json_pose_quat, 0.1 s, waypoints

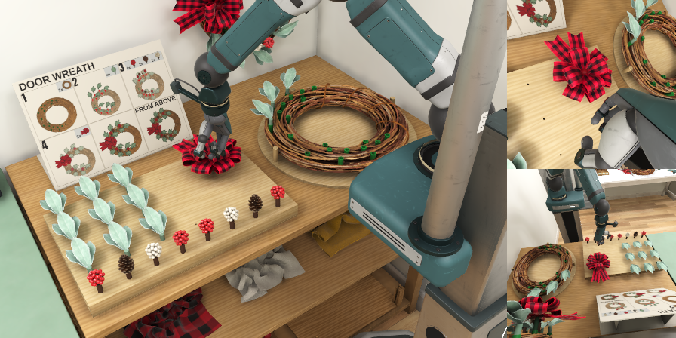R 487 317 127, -22 56 -80, 29 -75 -60, 13, tips 17 27 106, 17 67 108, 6 43 74. Base. Camera -434 761 940, 65 -41 -64, -55 -83 -3
{"arm": {"position": [0.487, 0.317, 0.127], "rotation": [0.312, -0.933, -0.173, 0.058], "gripper": 0.013, "thumb": [0.017, 0.027, 0.106], "index": [0.017, 0.067, 0.108], "middle": [0.006, 0.043, 0.074]}, "base": [0.000, 0.000, 0.000]}

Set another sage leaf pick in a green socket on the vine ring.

{"arm": {"position": [0.462, 0.375, 0.127], "rotation": [0.312, -0.932, -0.176, 0.058], "middle": [0.006, 0.043, 0.075]}, "base": [0.000, 0.000, 0.001]}
